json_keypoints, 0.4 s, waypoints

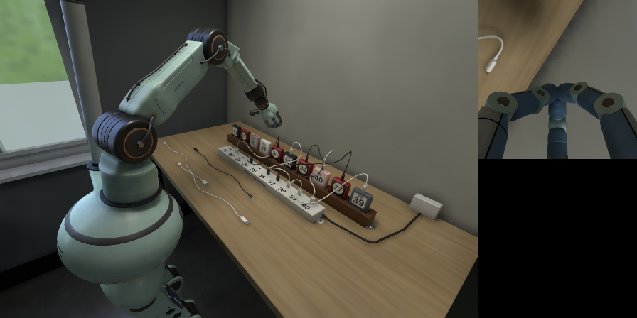R 736 181 151, 66 -2 -75, 75 5 66, 0, tips 0 -8 146, 7 4 146, -6 4 147. Base. Camera -99 -619 556, 53 71 -48, 81 -58 3
{"arm": {"points": [657.0, 182.9, 241.8, 728.4, 180.2, 144.9, 743.5, 181.2, 158.0], "thumb": [0.0, -7.8, 146.0], "index": [6.6, 3.9, 146.5], "middle": [-6.4, 3.7, 147.1]}, "base": [0.0, 0.0, 0.000]}

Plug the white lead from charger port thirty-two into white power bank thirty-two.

{"arm": {"points": [663.6, 178.9, 238.0, 730.0, 171.3, 137.8, 745.7, 172.1, 150.1], "thumb": [0.0, -4.9, 144.2], "index": [4.6, 2.9, 144.4], "middle": [-2.4, 2.7, 145.1]}, "base": [0.3, 0.1, 0.000]}
